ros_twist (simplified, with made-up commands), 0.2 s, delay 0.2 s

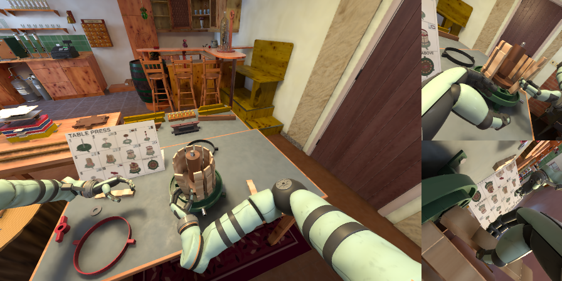R 435 89 147, 98 -21 1, 21 97 -10, 25, tips 13 20 104, 19 58 105, 6 58 105. L 428 319 141, -48 -85 -22, -87 49 1, 42, tips 13 -12 104, 20 -66 105, 5 -67 106. Base. Head 0 32. Camera 134 -9 629, 78 0 -62, 0 -100 -1

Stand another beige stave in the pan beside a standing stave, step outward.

right_twist: {linear: {x: 0.014, y: -0.003, z: -0.016}, angular: {x: 0.18, y: 0.22, z: 0.04}}
right_gripper: {position: 0.010}
right_thumb: {thumb_x: 0.000, thumb_y: 0.015, thumb_z: -0.008}
right_index: {index_x: 0.000, index_y: -0.010, index_z: -0.005}
right_middle: {middle_x: -0.001, middle_y: -0.010, middle_z: -0.005}
left_twist: {linear: {x: 0.000, y: 0.000, z: 0.000}, angular: {x: 0.00, y: 0.00, z: 0.00}}
left_gripper: {position: 0.043}
left_thumb: {thumb_x: 0.000, thumb_y: 0.000, thumb_z: 0.000}
left_index: {index_x: 0.000, index_y: 0.000, index_z: 0.000}
left_middle: {middle_x: 0.000, middle_y: 0.000, middle_z: 0.000}
cmd_vel: {linear: {x: 0.000, y: 0.000}, angular: {z: 0.00}}
head: {pan: 0.00, tilt: 0.00}
